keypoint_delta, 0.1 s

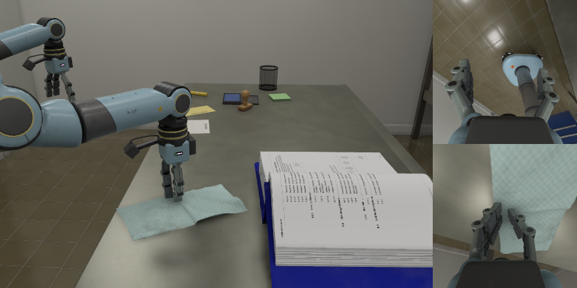R -95 469 770, 0 100 0, 41 0 -91, 12. L -516 386 1248, 0 100 0, 76 0 -65, 104. Camera 478, 0 40 92, 100 0 0

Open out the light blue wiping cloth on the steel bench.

R509503517503501507497501495 L501500500
